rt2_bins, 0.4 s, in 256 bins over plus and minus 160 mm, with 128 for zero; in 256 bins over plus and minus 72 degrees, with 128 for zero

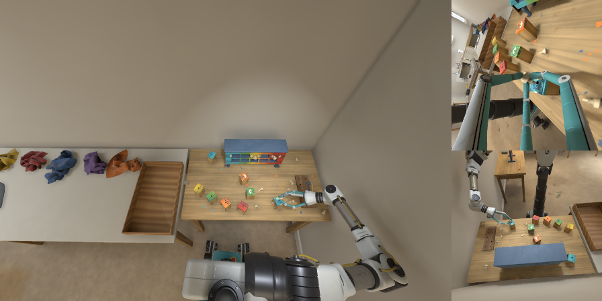R 432 -321 936, 13 81 -57, -5 -57 -82, 14, tips 0 -15 199, 11 6 198, -11 5 199. Base. Camera 43 -8 2040, 54 5 -84, 8 -100 -1

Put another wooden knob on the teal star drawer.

0 128 128 123 128 128 127 255 128 128 128 128 128 128 128 128 128 128 128 128
